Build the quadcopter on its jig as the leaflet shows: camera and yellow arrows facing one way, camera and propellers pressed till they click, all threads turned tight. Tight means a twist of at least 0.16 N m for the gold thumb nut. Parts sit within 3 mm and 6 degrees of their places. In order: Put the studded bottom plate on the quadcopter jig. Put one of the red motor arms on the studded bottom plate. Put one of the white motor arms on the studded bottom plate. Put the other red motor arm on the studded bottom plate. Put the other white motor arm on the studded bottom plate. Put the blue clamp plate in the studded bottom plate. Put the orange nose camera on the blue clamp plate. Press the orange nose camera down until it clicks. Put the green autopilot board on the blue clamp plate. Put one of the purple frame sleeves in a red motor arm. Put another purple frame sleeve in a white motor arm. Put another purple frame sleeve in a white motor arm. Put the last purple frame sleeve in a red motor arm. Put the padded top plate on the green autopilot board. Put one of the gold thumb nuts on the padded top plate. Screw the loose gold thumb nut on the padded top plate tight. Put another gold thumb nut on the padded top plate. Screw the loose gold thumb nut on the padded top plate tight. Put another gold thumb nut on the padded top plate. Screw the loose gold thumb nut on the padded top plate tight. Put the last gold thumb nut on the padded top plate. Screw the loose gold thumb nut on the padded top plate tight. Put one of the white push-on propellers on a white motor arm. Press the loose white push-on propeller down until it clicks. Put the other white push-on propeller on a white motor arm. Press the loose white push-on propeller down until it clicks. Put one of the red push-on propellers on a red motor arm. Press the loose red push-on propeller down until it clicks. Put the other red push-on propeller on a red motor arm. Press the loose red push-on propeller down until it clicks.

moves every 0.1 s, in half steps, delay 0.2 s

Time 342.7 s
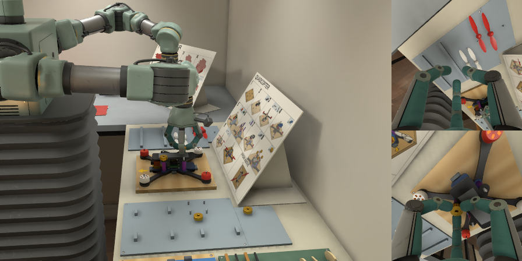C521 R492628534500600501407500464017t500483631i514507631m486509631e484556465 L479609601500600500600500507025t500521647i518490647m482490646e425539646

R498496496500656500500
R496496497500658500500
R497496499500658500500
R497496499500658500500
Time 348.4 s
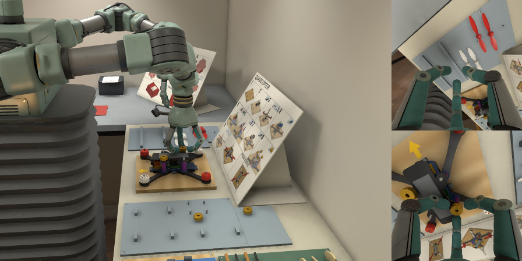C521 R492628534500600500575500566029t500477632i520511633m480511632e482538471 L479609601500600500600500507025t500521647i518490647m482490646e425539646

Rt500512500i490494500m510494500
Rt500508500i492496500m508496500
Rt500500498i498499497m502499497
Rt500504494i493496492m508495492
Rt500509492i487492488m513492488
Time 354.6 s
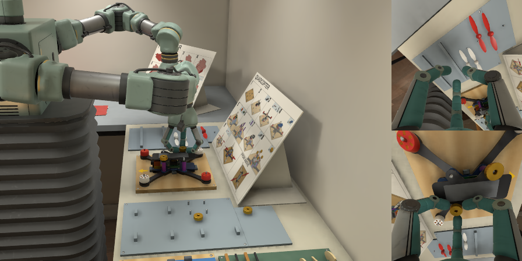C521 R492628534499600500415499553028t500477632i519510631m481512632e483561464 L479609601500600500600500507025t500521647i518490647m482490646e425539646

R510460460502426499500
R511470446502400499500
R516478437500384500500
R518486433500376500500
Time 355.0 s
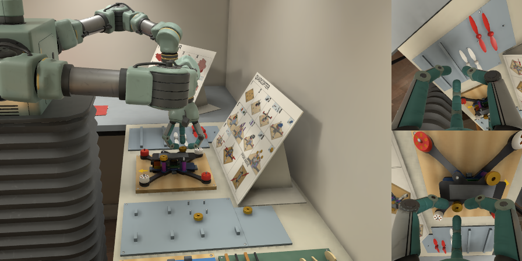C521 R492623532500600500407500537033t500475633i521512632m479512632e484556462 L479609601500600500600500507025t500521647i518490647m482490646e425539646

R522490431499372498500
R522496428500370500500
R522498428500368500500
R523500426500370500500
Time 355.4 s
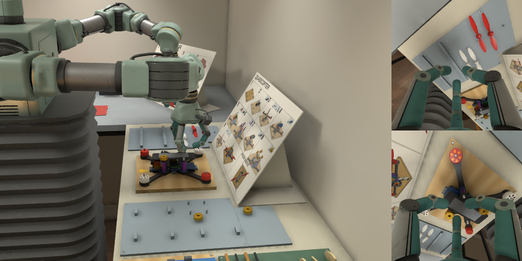C521 R495621522500600500403500475034t500475633i522512633m479512632e484549453 L479609601500600500600500507025t500521647i518490647m482490646e425539646

R525500425500370500500
R526502422500370500500
R528506421500370500500
R528508418499370498500
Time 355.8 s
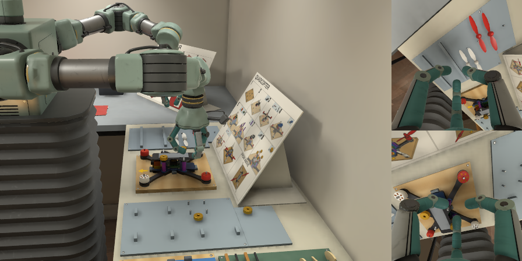C521 R499621511500600500442500418034t500475633i522512633m479512632e482544444 L479609601500600500600500507025t500521647i518490647m482490646e425539646

R531510415502372499500
R535512410502372499500
R539514405500374500500
R548518396499378498500
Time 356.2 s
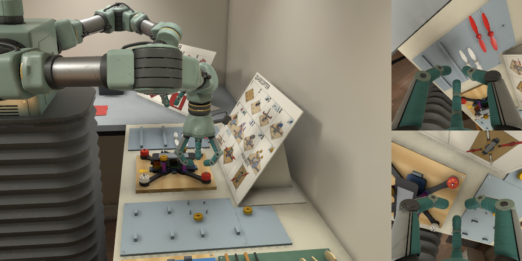C521 R504622499500600500508500400034t500475633i522512633m479512632e480541436 L479609601500600500600500507025t500521647i518490647m482490646e425539646

R556522390499386498500
R570528382499412498500
R582534380500440500500
R594538401
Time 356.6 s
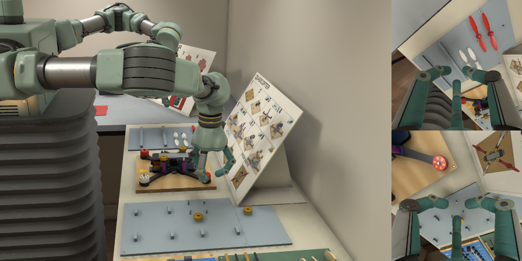C521 R511625483500600500567500426034t500475633i522512633m479512632e477540427 L479609601500600500600500507025t500521647i518490647m482490646e425539646

R600538432500486500500
R589530474
R569522506
R541510516
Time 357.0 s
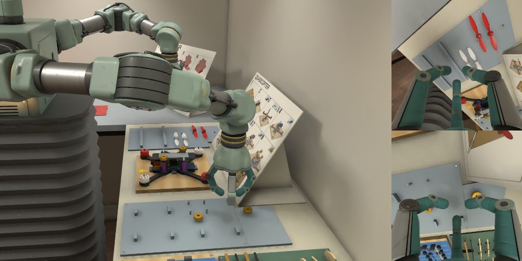C521 R525631467500600500584500446034t500475633i522512633m479512632e476545423 L479609601500600500600500507025t500521647i518490647m482490646e425539646

hold
hold
R498498501
hold
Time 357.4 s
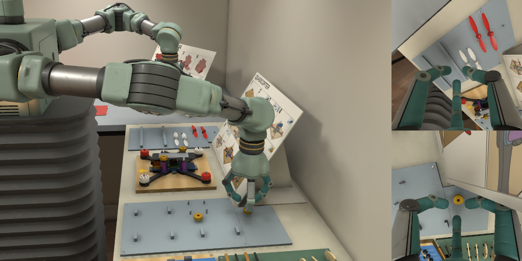C521 R535634468500600500584500446034t500475633i522512633m479512632e479549431 L479609601500600500600500507025t500521647i518490647m482490646e425539646

hold
hold
hold
hold
hold
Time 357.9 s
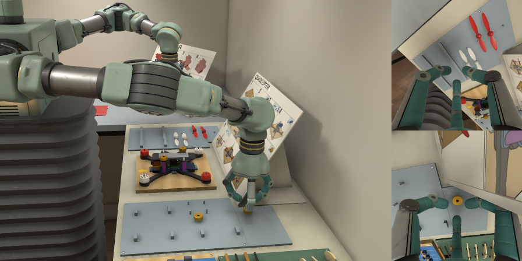C521 R535634468500600500584500446034t500475633i522512633m479512632e479549431 L479609601500600500600500507025t500521647i518490647m482490646e425539646

hold
R498514501
R499530503500498500500
R499540503
R499538503
R497526499
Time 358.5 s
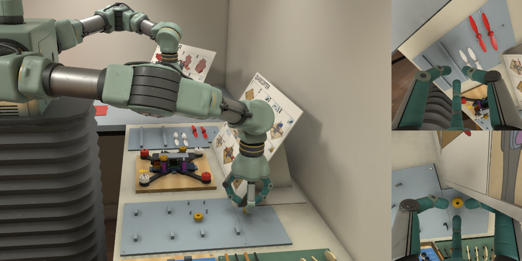C521 R535637469500600500585500447034t500475633i522512633m479512632e480550432 L479609601500600500600500507025t500521647i518490647m482490646e425539646

hold
hold
Rt500505500i496498500m503498500
Rt500513500i490494500m510494500
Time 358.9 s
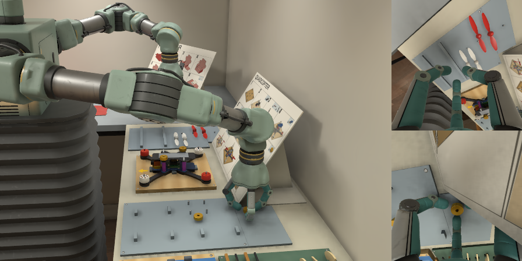C521 R535641469500600500585500447034t500475633i522512633m479512632e480554433 L479609601500600500600500507025t500521647i518490647m482490646e425539646

R497498499i490494500
Rt500507500
Rt500499498i496498497m503498497
Rt500502495i493496493m507496493
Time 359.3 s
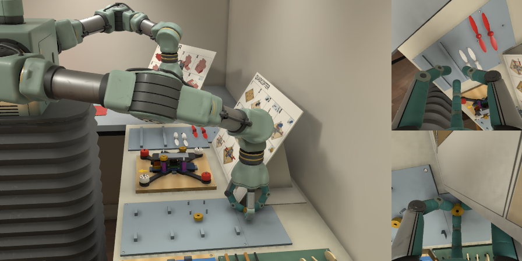C521 R535641469500600500585500447018t500484634i516509634m485509634e480554433 L479609601500600500600500507025t500521647i518490647m482490646e425539646

Rt500505494i490494491m510494491
Rm509496493
Rt500505497i491496494m508496495
hold
hold
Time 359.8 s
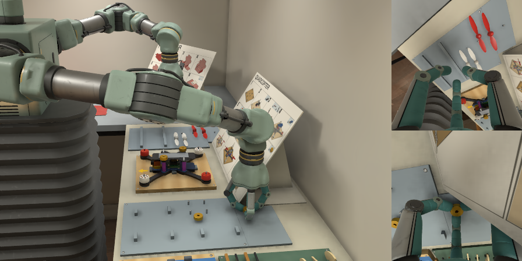C521 R535641469500600500585500447017t500483631i515508632m485508631e480554433 L479609601500600500600500507025t500521647i518490647m482490646e425539646

R496482497
R493468495
R471460484
R444462476
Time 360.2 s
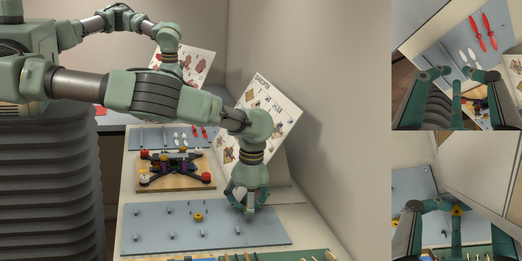C521 R535641469500600500585500447017t500483631i515508632m485507631e480554433 L479609601500600500600500507025t500521647i518490647m482490646e425539646

R409464495
R384460525
R373458567500494500500
R375456596498486501500
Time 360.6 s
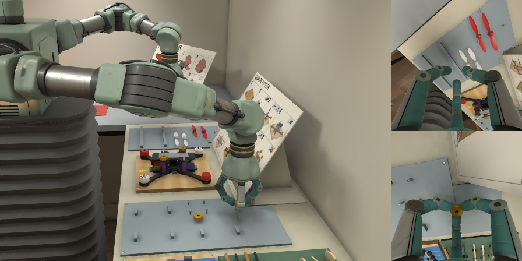C521 R526635467501600500585500447017t500483631i515508632m485507631e477548426 L479609601500600500600500507025t500521647i518490647m482490646e425539646

R383460616499468503500
R392464628499450503500
R399466633501432502500
R405470634501420502500
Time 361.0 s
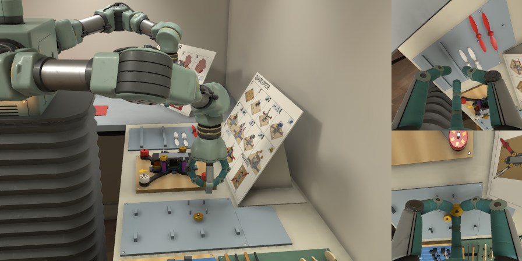C521 R508629482501600500589499455017t500483631i515508632m485507631e476541424 L479609601500600500600500507025t500521647i518490647m482490646e425539646

R412472635500410500500
R415476633500402500500
R420480633500396500500
R423484631501394502500
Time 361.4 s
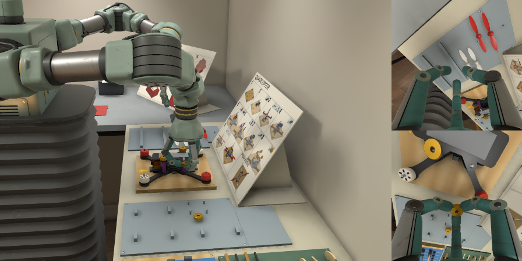C521 R493624503500600499600500496017t500483631i515508632m485507631e480537437 L479609601500600500600500507025t500521647i518490647m482490646e425539646

R430490623501396502500
R439498609501404502500
R454510582500424500500
R469518556502446499500
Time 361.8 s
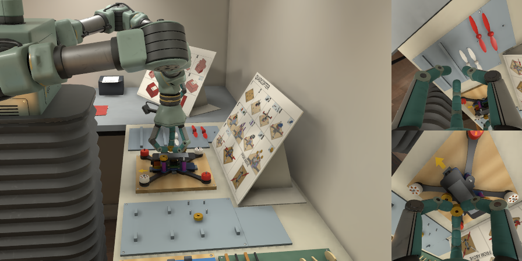C521 R482622523500600499586500551017t500483631i515508632m485507631e482534457 L479609601500600500600500507025t500521647i518490647m482490646e425539646

R483516527502470499500
hold
hold
hold
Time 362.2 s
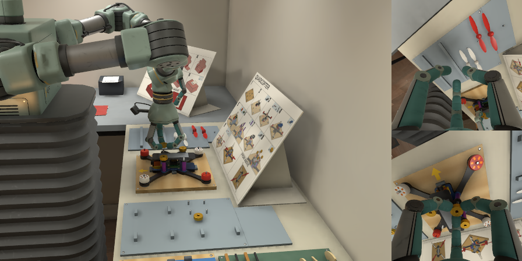C521 R477625533500600500568500574017t500483631i515508632m485507631e482535469 L479609601500600500600500507025t500521647i518490647m482490646e426539646

hold
R497498499
hold
hold
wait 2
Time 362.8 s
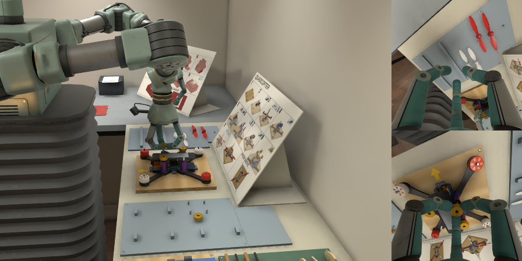C521 R477625533500600500567500574017t500483631i515508632m485507631e482535470 L479609601500600500600500507025t500521647i518490647m482490646e425539646

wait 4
R498498496
R498500496
R498504496
R498508496
R499508498
R497508499i492495494
R497508499
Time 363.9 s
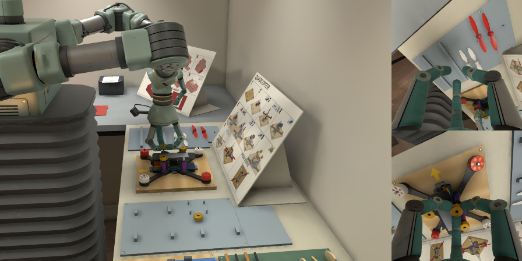C521 R477626533501600500567500574017t500483631i515508632m485507631e482536470 L479609601500600500600500507025t500521647i518490647m482490646e425539646

hold
hold
hold
R498498496
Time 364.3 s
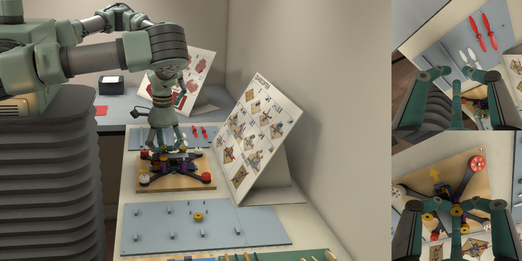C521 R477628533500600500567500574017t500483631i515507631m485508631e482537470 L479609601500600500600500507025t500521647i518490647m482490646e425539646

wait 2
R498498496501544502500t500506497i489495493m510496494
R498500496501590502500t500508495i488494491m512494492
R498500496501632502500i487493491
R499500498500648500500
R499500498500652500500i487494491
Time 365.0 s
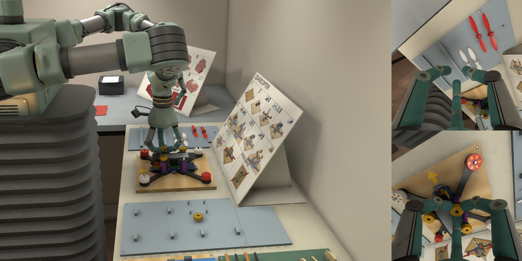C521 R477628533500600500578500562017t500484631i515507631m486508631e483538469 L479609601500600500600500507025t500521647i518490647m482490646e426539646

R499500498502654499500
R499500498502654499500
R499500498502654499500
R499500498500654500500e503544489
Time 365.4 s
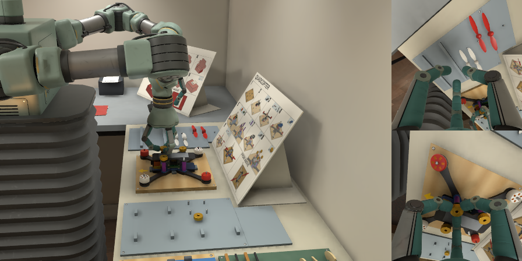C521 R477628533500600500599500488017t500484631i516507631m486508631e483542468 L478609601500600500600500507025t500521647i518490647m482490646e426539646

R498500496500652500500
R499500498500652500500
R498500496500654500500
R498500496500654500500
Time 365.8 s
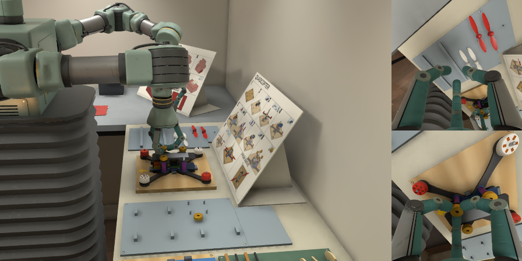C521 R477628533500600500558500419017t500484631i515507631m486508631e484548466 L478609601500600500600500507025t500521647i518490647m482490646e426539646

R498500496502654499500
R498500496500654500500i487495492m511493492
R498498496500654500500
R498500496500654500500e495552496
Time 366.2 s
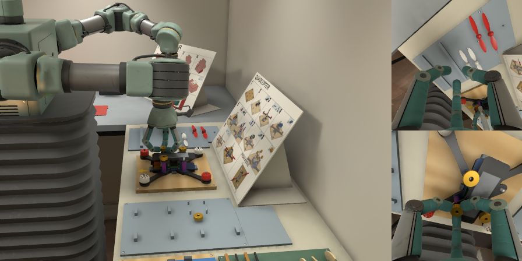C521 R477628533500600500480500402017t500484631i515507631m486508631e484554464 L479609601500600500600500507025t500521647i518490647m482490646e426539646

R498500496500654500500
R498500496500654500500
R498500496500654500500
R498500496500654500500
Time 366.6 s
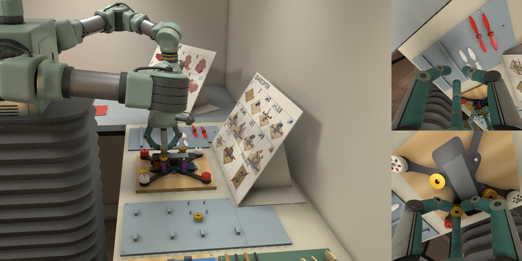C521 R477628533501600500415500448017t500484631i515507631m485507631e483561463 L479609601500600500600500507025t500521647i518490647m482490646e426539646

R498500496500654500500
R498498496500652500500e488558502
R498500496500652500500e489548504
R498500496500652500500e492532502
